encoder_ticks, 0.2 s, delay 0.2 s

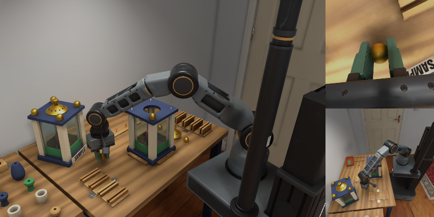R joints -47 49 74 0 57 52, 446 409 816, 0 0 -100, 9 100 0, 24. Torso joints 414. Base. Camera -392 776 1516, 69 -55 -48, -61 -79 2
1517,2604,2890,2050,2694,2635,24,414,0,0,2048

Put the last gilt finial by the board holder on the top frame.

1526,2519,2879,2055,2791,2065,0,414,0,0,2048
